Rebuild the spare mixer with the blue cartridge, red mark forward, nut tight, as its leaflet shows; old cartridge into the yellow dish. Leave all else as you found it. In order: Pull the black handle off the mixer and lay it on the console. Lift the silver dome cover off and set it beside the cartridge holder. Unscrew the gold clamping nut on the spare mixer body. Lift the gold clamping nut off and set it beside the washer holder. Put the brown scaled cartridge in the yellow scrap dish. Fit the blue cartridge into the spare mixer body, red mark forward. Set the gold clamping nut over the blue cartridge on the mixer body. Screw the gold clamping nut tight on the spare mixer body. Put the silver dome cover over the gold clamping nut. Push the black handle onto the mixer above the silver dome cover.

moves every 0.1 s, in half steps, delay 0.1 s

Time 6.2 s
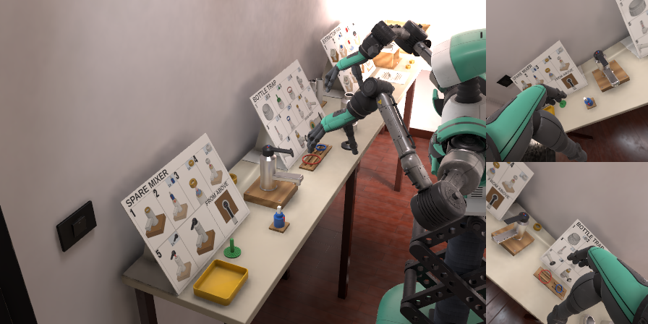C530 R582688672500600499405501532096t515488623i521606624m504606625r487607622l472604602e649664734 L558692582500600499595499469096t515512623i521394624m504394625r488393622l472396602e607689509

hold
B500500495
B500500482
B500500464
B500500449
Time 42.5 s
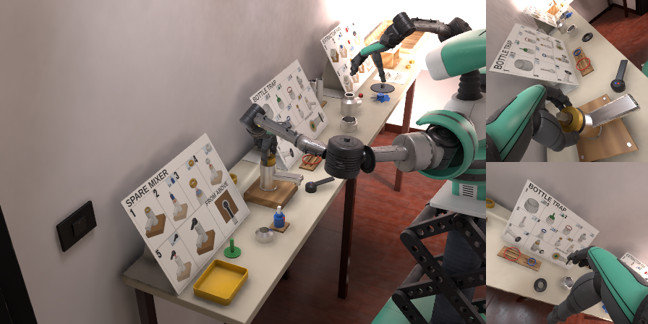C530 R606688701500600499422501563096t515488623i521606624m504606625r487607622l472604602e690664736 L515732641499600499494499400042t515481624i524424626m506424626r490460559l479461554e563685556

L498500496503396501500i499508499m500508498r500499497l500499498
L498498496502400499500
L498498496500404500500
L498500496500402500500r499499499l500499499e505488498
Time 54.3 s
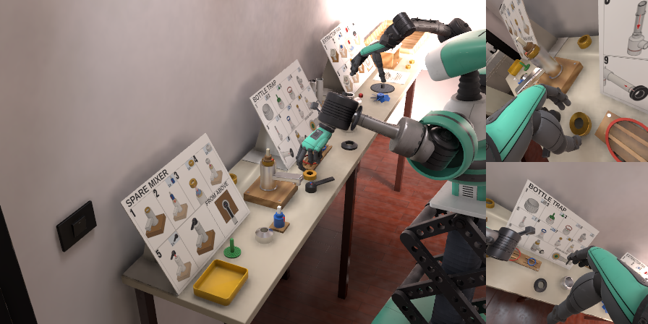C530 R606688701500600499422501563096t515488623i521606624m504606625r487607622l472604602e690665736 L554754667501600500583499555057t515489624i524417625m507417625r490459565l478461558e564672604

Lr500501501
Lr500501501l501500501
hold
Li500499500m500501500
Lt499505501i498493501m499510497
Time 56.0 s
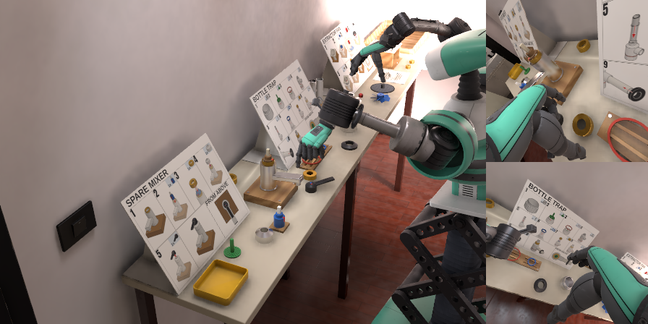C530 R606688701500600499422501563096t515488623i521606624m504606625r487607622l472604602e690664736 L553745667501600500589499546049t516497624i515410626m506457575r490460566l479461560e564667599

L490404492498536501500t500488500i500511500
L483414486500536500500t500486500i500512500
L470424478500538500500t500488500i500512500
L459434473500538500500t500490500i500512500
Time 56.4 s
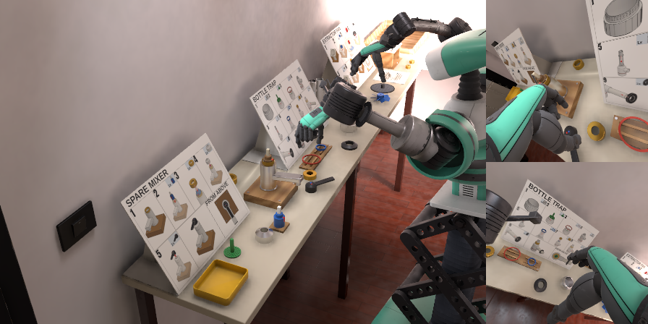C530 R606688701500600499422501563096t515488623i521606624m504606625r487607622l472604602e690664736 L550727664500600500598500520026t516481624i515424626m506457575r490460566l479461560e565661586

L447446465500536500500t500492500i500505500
L437456458500536500500t500498500i500505500e504510417
L427466450498538501500t500497500i500504500
L420472444498538501500t500499499i500503499
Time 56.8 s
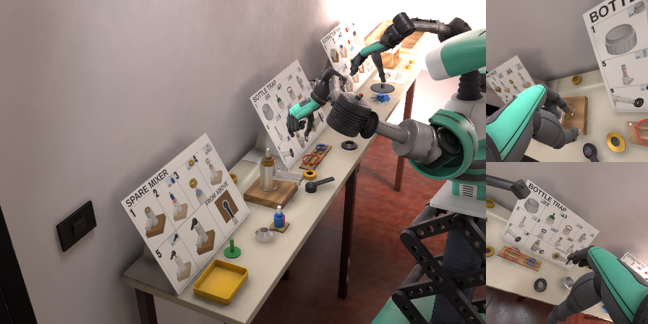C530 R606688701500600499422501563096t515488623i521606624m504606625r487607622l472604602e690664736 L539718657501600500600499497017t515476624i516431626m506457574r490460566l479461560e566663569

L416476442500536500500t500493498i500508498m500500498r500500499l500500499
L417480443501536502500t499500500i499501500m501500500r499500500l500501500
L425494451501538502500t500496500i500504500m500500499r500500499l500500499
L440512459498536501500t500502501i500499501m500500501r500500501l500500501e509532456
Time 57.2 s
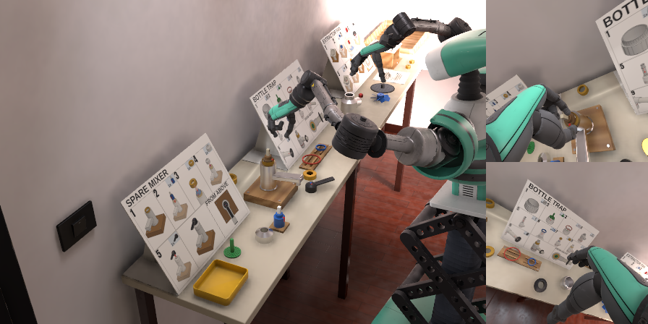C530 R606688701500600499422501563096t515488623i521606624m504606625r487607622l472604602e690664736 L520714644501600500595499468011t515472624i515435625m506457574r490460565l479461559e567672554

L462534475498530501500t500497500i500502500e506524471
L484550490500522500500t500499500
L497552497501512502500t500494499i500507498m500500499r500500498l500500498
L499542498t500497500i500504500m500499500r500499500l500500499
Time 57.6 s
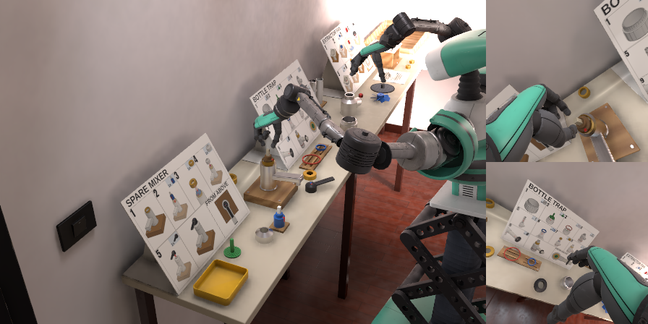C530 R606688701500600499422501563096t515488623i521606624m504606625r487607622l472604602e690664736 L515721641501600499588499453008t515470624i515437625m506457574r490460566l479461560e568677550

L500522500t500497501r500500501
Lt500498501i500501501m500500501r500500501l500500501
L503500501t500497500i501504500
Lt500495500
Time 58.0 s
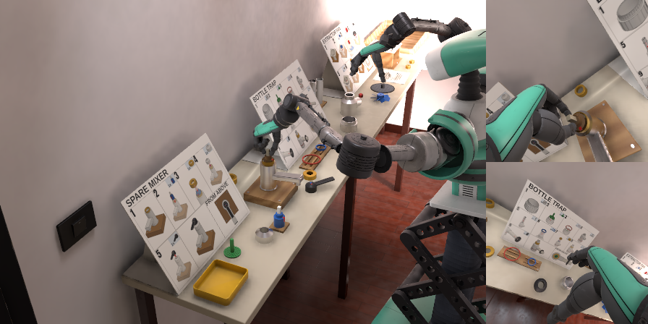C530 R606688701500600499422501563096t515488623i521606624m504606625r487607622l472604602e690664736 L515725641500600499588500452002t515466624i516442625m506457574r490460566l478461559e568678550

Lt499495500i500505500
Lt500499499i500502499
L500496500t501494497i501508497m500500498r500500498l501500499
L500478500t501488496i502513495m500500497r500500497l501500497
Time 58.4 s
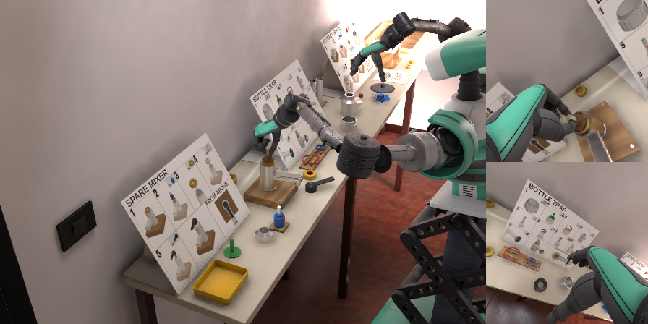C530 R606688701500600499422501563096t515488623i521606624m504606625r487607622l472604602e690664736 L515725641500600499588500452000t515465625i516443626m506457574r490460566l478461560e568678550

L500454500t501486495i502513495m500500497r500500497
L502436499m500500497r500500497l501500497
L498432492i502513495m500500497r500500497
L487442462m500500497r500500497l500500498e511496482
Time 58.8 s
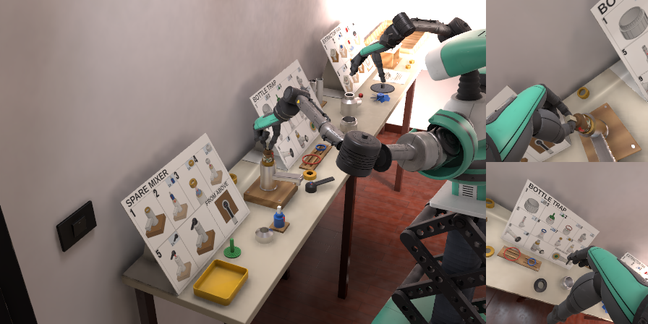C530 R606688701500600499422501563096t515488623i521606624m504606625r487607622l472604602e690664736 L515714640500600499588500452000t515464624i516444625m506456570r490460562l479461556e568676550

L476460428m500500497r500500497l500500498e519512460
L467482403
L464502393t502487496m500500497r500499497l500499498
L461512390
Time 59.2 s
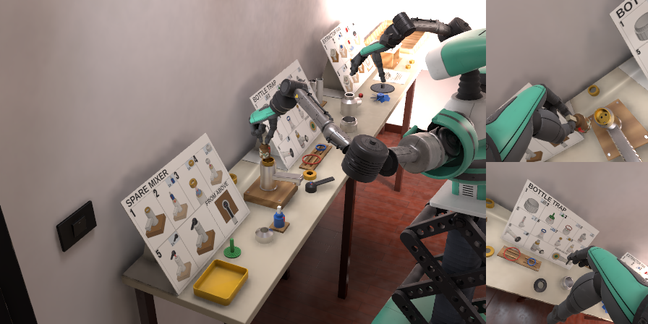C530 R606688701500600499422501563096t515488623i521606624m504606625r487607622l472604602e690664736 L510709625500600500588500452000t515464624i516444625m506456567r490460559l479461554e573681540

L462512392m500500497l500499498
L462510392m500500497r499499499
L464510393
L464510391
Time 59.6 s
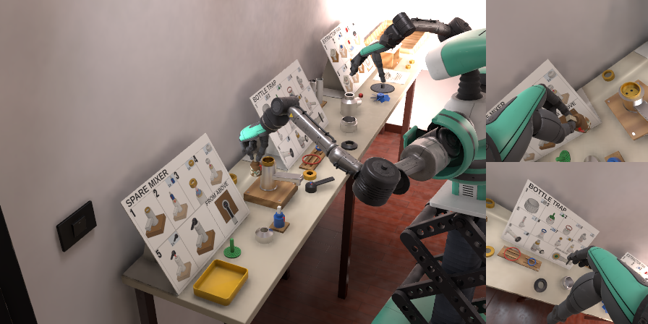C530 R606688701500600499422501563096t515488623i521606624m504606625r487607622l472604602e690664736 L501712600500600500588500452000t515464624i516444625m507456563r490459557l478459552e579691532

L464512391m500499499r500499499l500499499
L462512392
L462510392e512522492
L464510393e507520497
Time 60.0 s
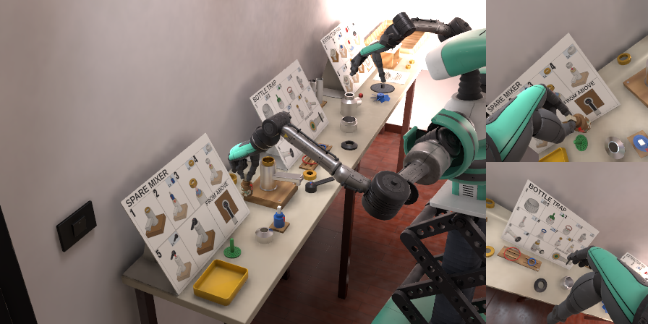C530 R606688701500600499422501563096t515488623i521606624m504606625r487607622l472604602e690664736 L494715577500600500588500452000t515464624i516444625m507455562r490458556l478458551e583696528

L464514393e505512496
L463516394e503498497
L464526393
L465536399498500501500
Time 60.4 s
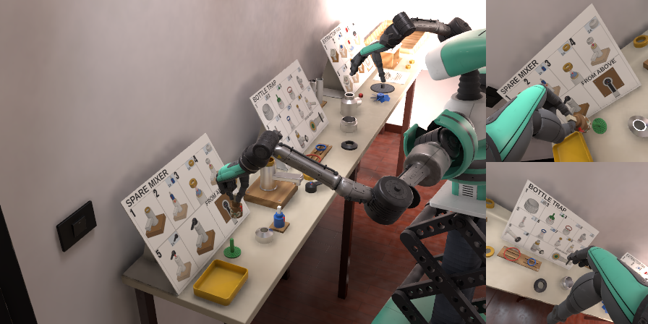C530 R606688701500600499422501563096t515488623i521606624m504606625r487607622l472604602e690664736 L486719554501600500588500452000t515464624i516444625m507455562r490458556l478458551e583697528

L466546406
L468560411
L472568420
L478566437
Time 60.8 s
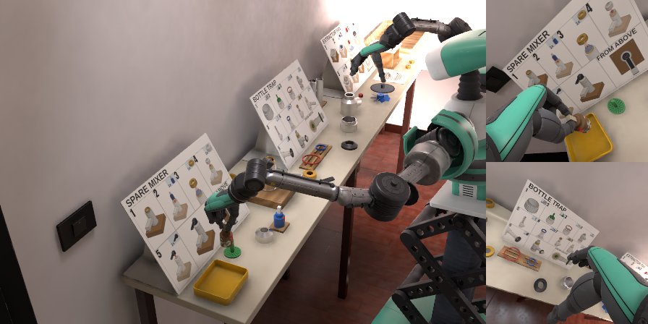C530 R606688701500600499422501563096t515488623i521606624m504606625r487607622l472604602e690664736 L480731536501600500588499452000t515464624i516444625m507455562r490458556l478458551e581695530

L485552458
L493530479
hold
hold
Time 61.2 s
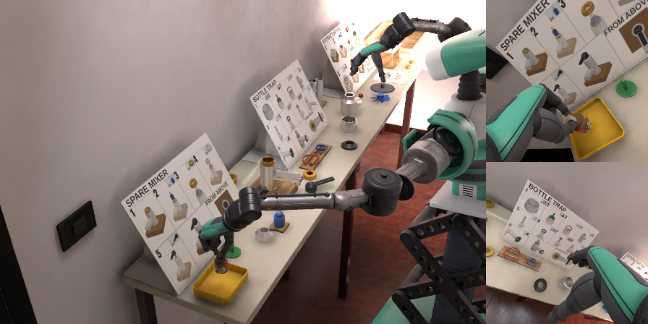C530 R606688701500600499422501563096t515488623i521606624m504606625r487607622l472604602e690664736 L478738530500600499588499452000t515464624i516444625m507455562r490458556l478458551e579694532

hold
L500498500
L500502500
L500522500
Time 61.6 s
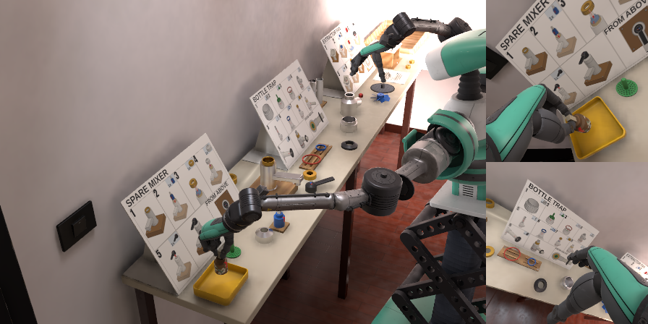C530 R606688701500600499422501563096t515488623i521606624m504606625r487607622l472604602e690664736 L478738530500600499588500452000t515464624i516444625m507455562r490458556l478458551e579694532

L500542500
L500550500
L500548500
L500538500
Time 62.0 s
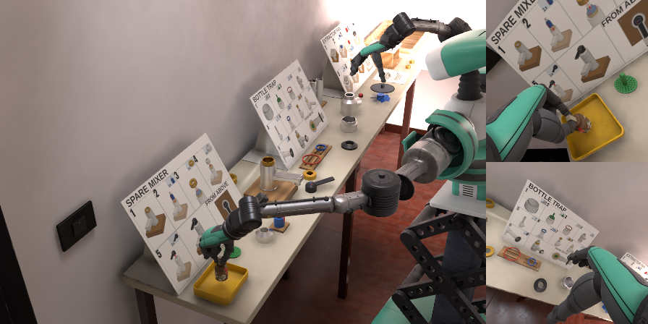C530 R606688701500600499422501563096t515488623i521606624m504606625r487607622l472604602e690664736 L478748530500600499588499452000t515464624i516444625m507455562r490458556l478458551e579695532

L500528500
L500514500
hold
hold
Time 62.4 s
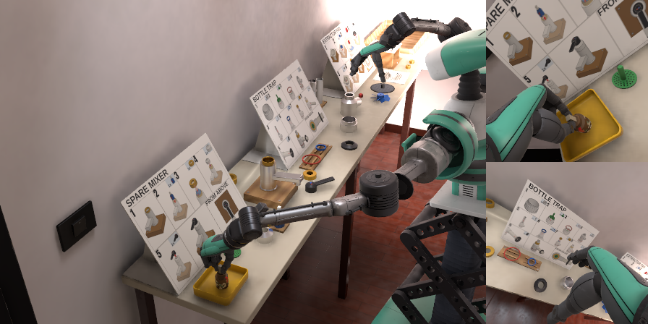C530 R606688701500600499422501563096t515488623i521606624m504606625r487607622l472604602e690664736 L478751530500600499588499452000t515464624i516444625m507455562r490458556l478458551e579695532

hold
Lt501493498i501507498
Lt500501500i500501500
L502502499i500499500
Lt500502500i500499500
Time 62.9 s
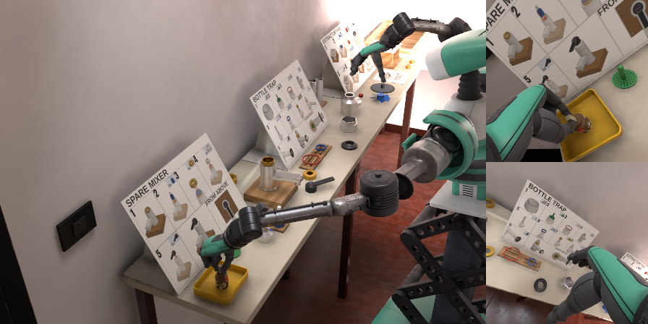C530 R606688701500600499422501563096t515488623i521606624m504606625r487607622l472604602e690664736 L478751530500600499588499452001t515465624i516443626m507455562r490458556l478458551e579695532

Lt500502500i500498500
Lt500503500i499497500
Lt500506500i499493500m500501504r500500503l500501503
L500498500i499493500r500501504
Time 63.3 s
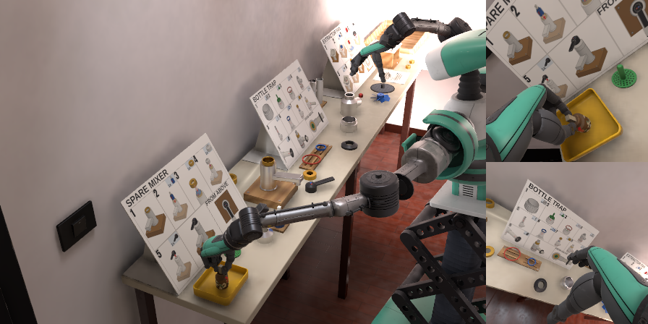C530 R606688701500600499422501563096t515488623i521606624m504606625r487607622l472604602e690664736 L478752530500600499588499452007t515469624i515439625m507455563r490458557l478459551e579695532

Lm500501508r500502507l501502506
Lt500502500m500500505l500501504
Lr500501504l500500503
Lm500500502r500500502l500500502
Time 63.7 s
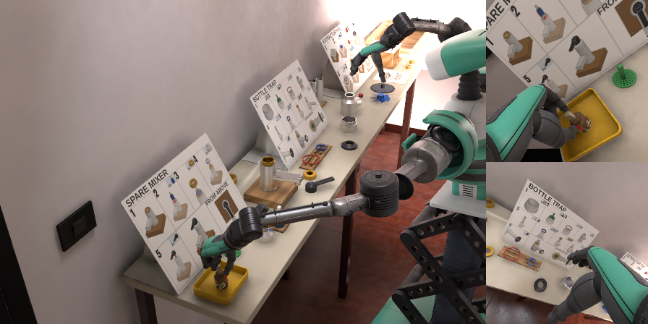C530 R606688701500600499422501563096t515488623i521606624m504606625r487607622l472604602e690664736 L478752530500600499588499452012t515472624i515434626m507456570r490460563l478460557e579695532

L500486500t500503500i500498500m499500502r500500502
L500462500m499500502
L508440512t500499500i500501500m500500502r500500501l501500501
L521426532t500498500m500500502
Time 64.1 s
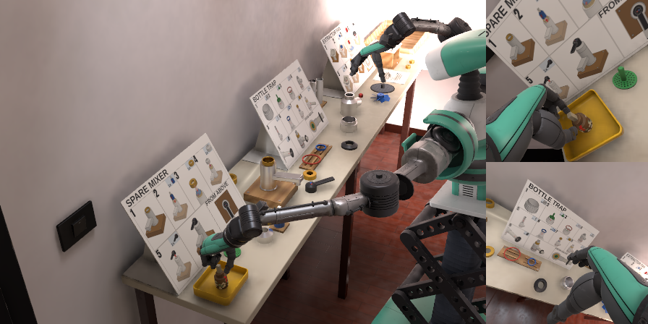C530 R606688701500600499422501563096t515488623i521606624m504606625r487607622l472604602e690664736 L478747530500600499588500452016t515475624i515432626m506456572r490460565l478461558e580695531

L537438553
L553466573
L561490586
L564500592
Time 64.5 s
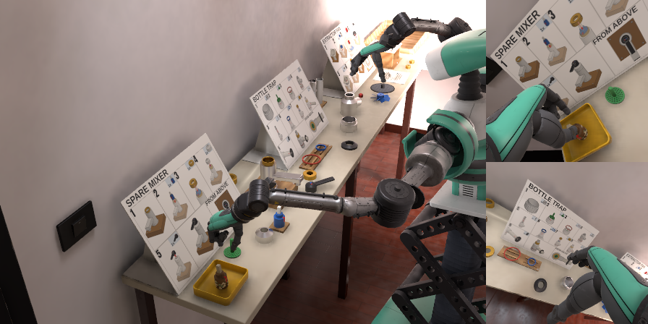C530 R606688701500600499422501563096t515488623i521606624m504606625r487607622l472604602e690664736 L486737542500600499588500452013t515473624i515434626m506457574r490460566l479460559e590702523

L565502594501500497500
L565502594
L565502594e524516489
L565500594502500499500e520512491
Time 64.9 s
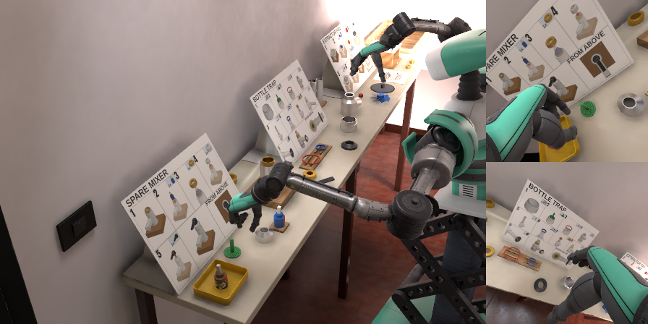C530 R606688701500600499422501563096t515488623i521606624m504606625r487607622l472604602e690664736 L499737561500600498588499453013t515473624i515434626m506457574r490460566l479460559e597705520

L564500592e515506493
L562500593e505502498
L563504590e500498500
L562510588e495496502
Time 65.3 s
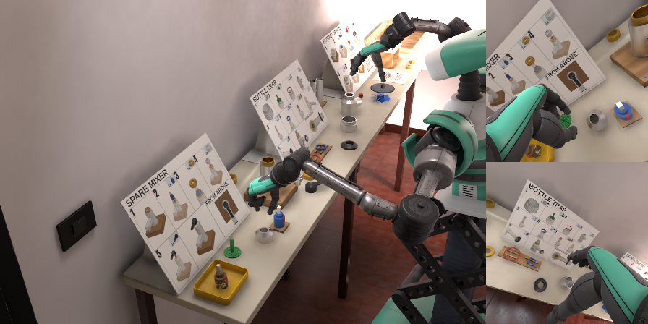C530 R606688701500600499422501563096t515488623i521606624m504606625r487607622l472604602e690664736 L512737581500600499588500453013t515473624i515434626m506457574r490460566l479460559e598706519

L550520572501498497500e491494504
L533530549e493496503
L516528526e496500502
hold
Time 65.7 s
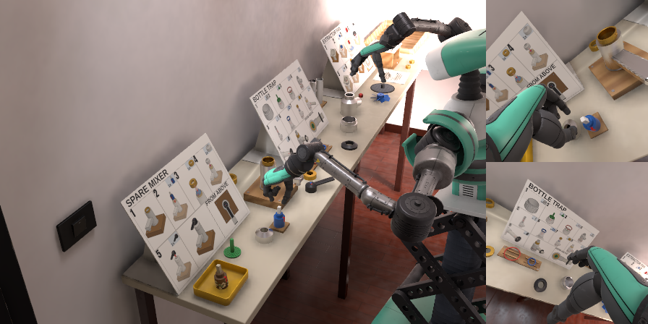C530 R606688701500600499422501563096t515488623i521606624m504606625r487607622l472604602e690664736 L521741594501600499589499454013t515473624i515434626m506457574r490460566l479460559e597705519

hold
L502498499
hold
hold
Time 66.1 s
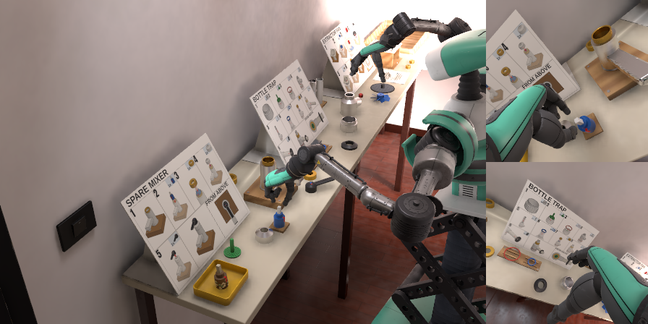C530 R606688701500600499422501563096t515488623i521606624m504606625r487607622l472604602e690664736 L522742594501600499589499454013t515473624i515434626m506457574r490460566l479460559e597705519

L501518502500502500500t500496500i500504500
L502536504i501505499
L501542502t500499500i500503500
L500534500t500496500i500505500
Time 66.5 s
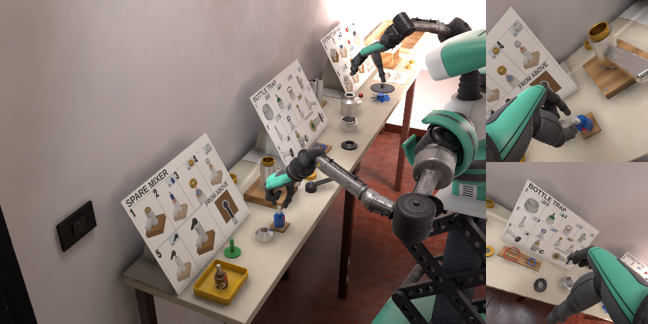C530 R606688701500600499422501563096t515488623i521606624m504606625r487607622l472604602e690664736 L522747595501600499588499453007t515469624i516438625m506457574r490460566l479460559e598705519

L500522500
Li500506500
Lt500496500i501506500
Lt500496500i501506500
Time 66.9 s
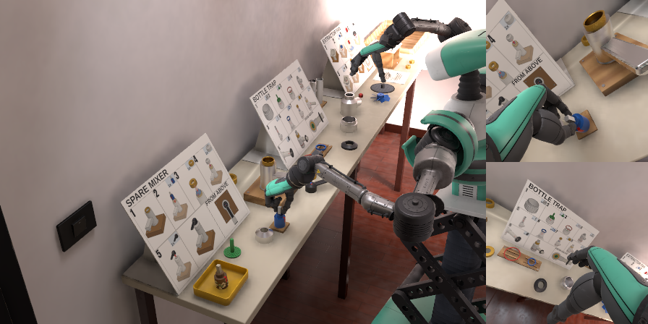C530 R606688701500600499422501563096t515488623i521606624m504606625r487607622l472604602e690664736 L522751595501600499588499453002t515466624i516442626m506456574r490460566l479460559e598705519

Lt501500500i500503499
Lt501495498i501508497m500500499r500500499
L502496499t501489496i502512495m500500497r500500497l500500498
L502482499t501485495i502514495
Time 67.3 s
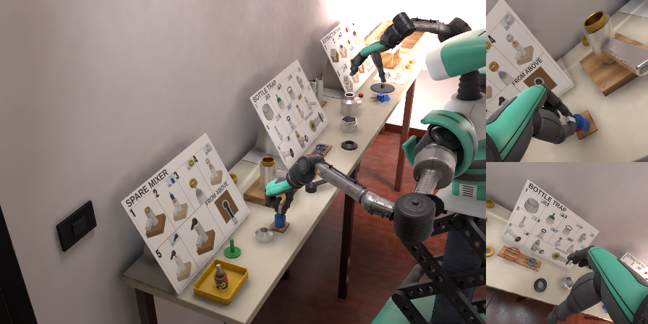C530 R606688701500600499422501563096t515488623i521606624m504606625r487607622l472604602e690664736 L522751595501600499588499453000t515466624i516445626m506456573r490460565l479460559e598705519

L500460500i502513495m500500497r500500497l501500497
L500428500t501485495m500500497r500500497e490502507
L502402504m500500497l501499498
L499390512i503514495m500500497r500500497l500500498
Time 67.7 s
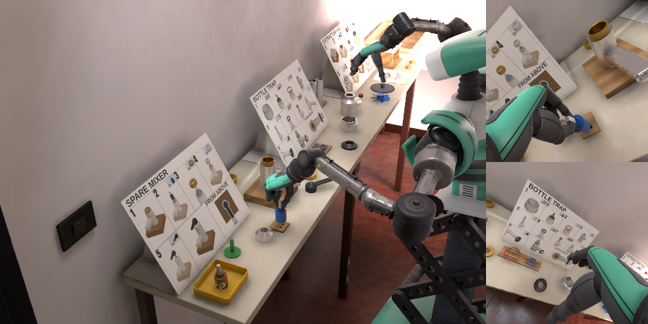C530 R606688701500600499422501563096t515488623i521606624m504606625r487607622l472604602e690664736 L522737595500600499588499453000t515465624i516445626m506456569r490460561l479460555e596705520

L496390524
L494402549t502486496m500500497r500499497l500500498
L491418572
L488440594t504487496i501515494m500500497r500499498l500499498
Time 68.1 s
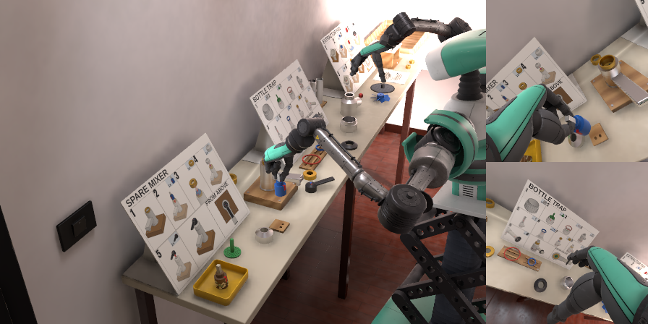C530 R606688701500600499422501563096t515488623i521606624m504606625r487607622l472604602e690664736 L521719602501600499588499453000t514464624i518445626m506456566r490460558l479460553e585697526

L485460606500498500500
L484474610
L484480610m500499499r499499499l500499499e445444578
L485494608e455448575
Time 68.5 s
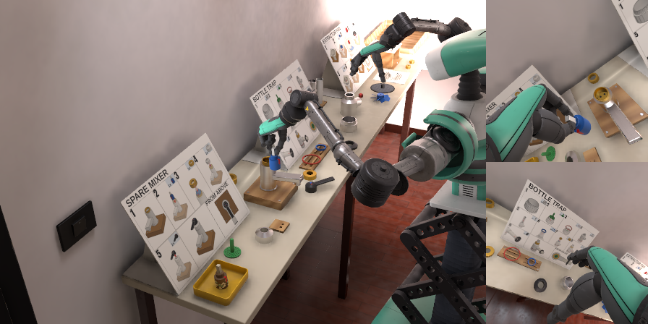C530 R606688701500600499422501563096t515488623i521606624m504606625r487607622l472604602e690664736 L517711624501600499589499454000t515464624i518445626m506456564r490459557l478459552e572685541

L487508596
L491530561r500498499
L497538528
L500528504
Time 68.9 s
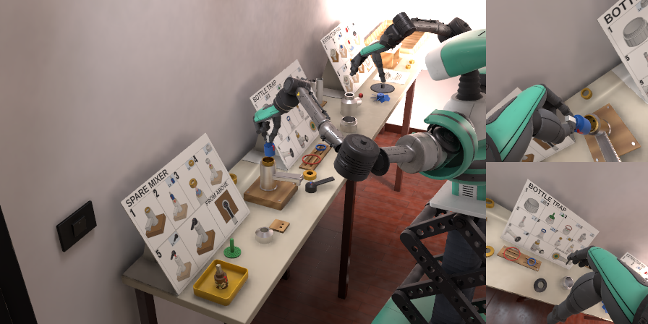C530 R606688701500600499422501563096t515488623i521606624m504606625r487607622l472604602e690664736 L515714641501600499589498454000t515464624i518445626m506455563r490457556l478458551e566680551

hold
hold
hold
L500500500501498502500
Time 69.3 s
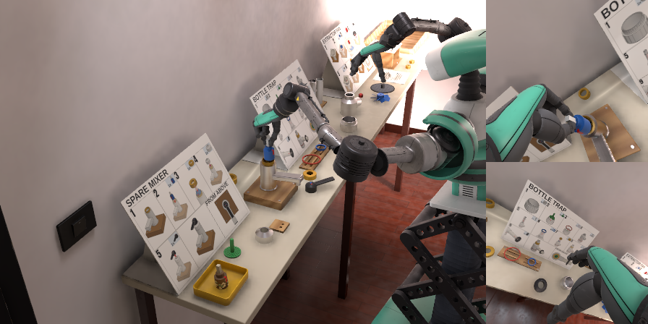C530 R606688701500600499422501563096t515488623i521606624m504606625r487607622l472604602e690664736 L515717641501600499589499454000t515464624i518445626m506455563r490457556l478458551e566681551

L499500498502490504500t504487495i501514494
L501502497503482507500
L502502499504480509500
L503502501504480509500
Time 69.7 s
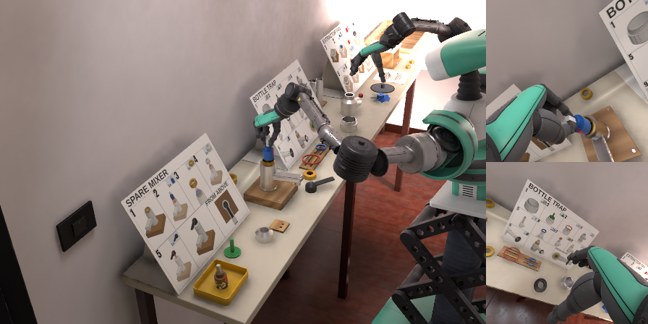C530 R606688701500600499422501563096t515488623i521606624m504606625r487607622l472604602e690665736 L515717641496600501593504463000t517465624i517445626m506455563r490457556l478458551e567681551

L503504501502486505500
L500508500
L500512500
L500512500
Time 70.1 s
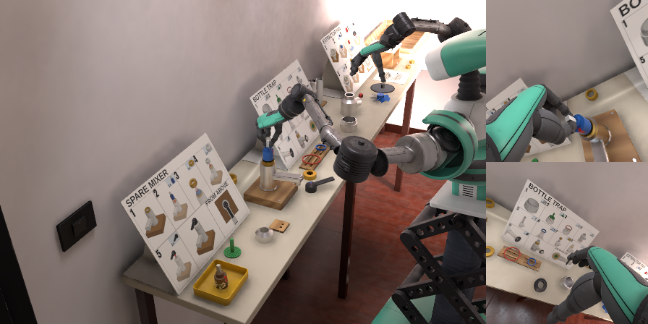C530 R606688701500600499422501563096t515488623i521606624m504606625r487607622l472604602e690664736 L515718641493600502595507469000t517465624i517445626m506455563r490457556l478458551e566682551

L500510500
L500508500
L502508499
L502510499
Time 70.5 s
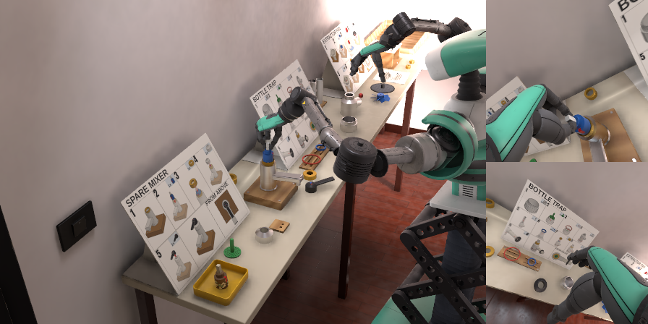C530 R606688701500600499422501563096t515488623i521606624m504606625r487607622l472604602e690664736 L515721641493600502595507469000t517465624i517445626m506455563r490457556l478458551e566682551

L500510500
L500510500
L500510500
L500510500
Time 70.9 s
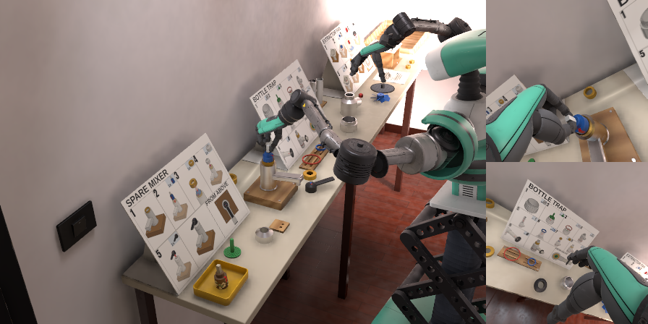C530 R606688701500600499422501563096t515488623i521606624m504606625r487607622l472604602e690664736 L515723641494600502595507469000t517465624i517445626m506455563r490457556l478458551e566683550

L500510500
L500510500
L502510499
L502510499
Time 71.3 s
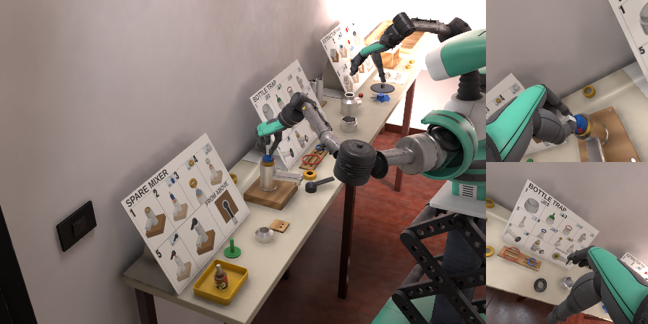C530 R606688701500600499422501563096t515488623i521606624m504606625r487607622l472604602e690664736 L515725641493600502595507469000t517464624i517445626m506455563r490457556l478458551e566683550

Lt501487496
L500508500499500498500
L500500500500500500500
hold
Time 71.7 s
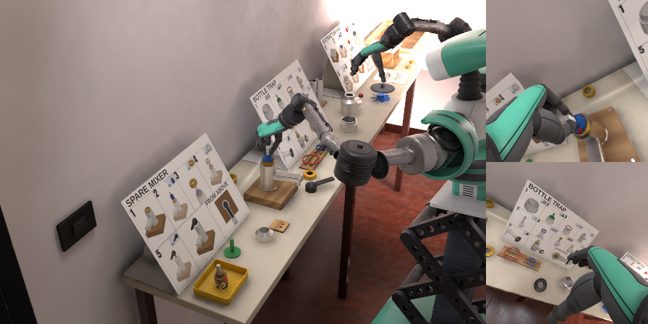C530 R606688701500600499422501563096t515488623i521606624m504606625r487607622l472604602e690665736 L515725641493600502595507469000t517464624i517445626m506455563r490457556l478458551e566684550

hold
L500502500499500498500
hold
hold
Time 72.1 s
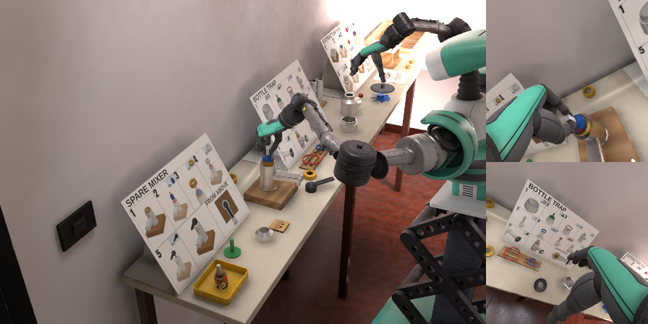C530 R606688701500600499422501563096t515488623i521606624m504606625r487607622l472604602e690665736 L515725641493600502595507469000t517464624i517445626m506455563r490457556l478458551e566684550

L502502499500508500500
L502502499500516500500
L499504498500520500500
L499504498500518500500
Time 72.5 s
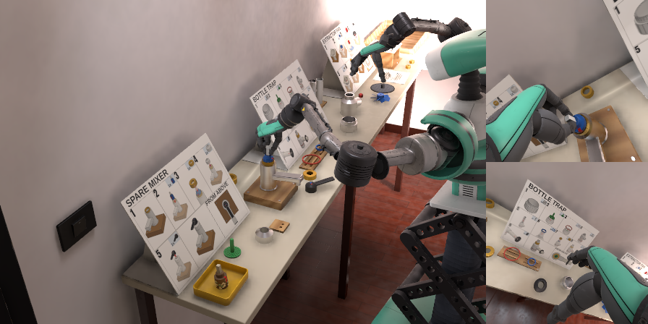C530 R606688701500600499422501563096t515488623i521606624m504606625r487607622l472604602e690664736 L515725641494600502592507463000t517464624i517445626m506455563r490457556l478458551e567684549

L500506500500518500500
L500506500500518500500
L499506498500512500500
hold
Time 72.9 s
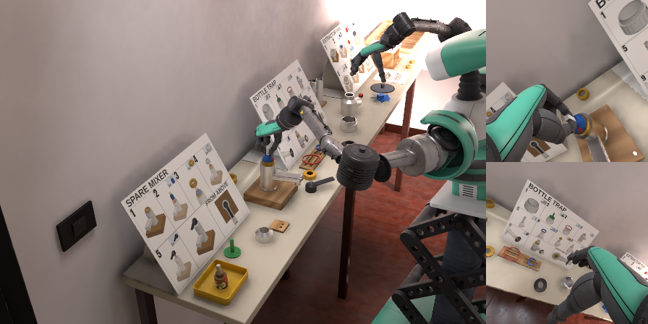C530 R606688701500600499422501563096t515488623i521606624m504606625r487607622l472604602e690664736 L515725641494600504587507451000t517464624i517445626m506455563r490457556l478458551e568685547

Lt499488496i502515494
hold
Li502512496
Lt499494498i501506498m500501503
Lt498509502i501485503m499503520r500501502
